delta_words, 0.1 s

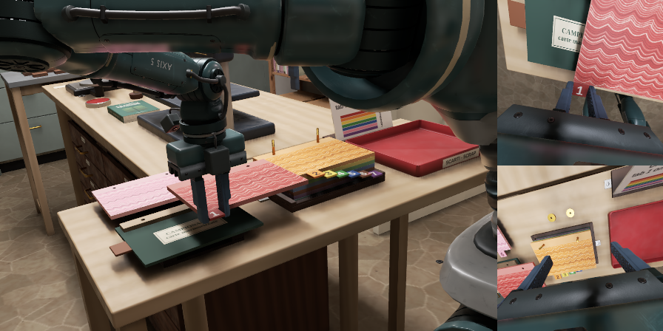R 134 216 1094, 0 100 1, 86 0 52, 110. L -82 336 709, 0 100 0, 86 0 51, 26. Base. Camera 423, -3 35 94, 100 8 0

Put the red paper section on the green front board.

R right 0 L left 37 down 12 near 41 ccw 1 close 26 B500500500
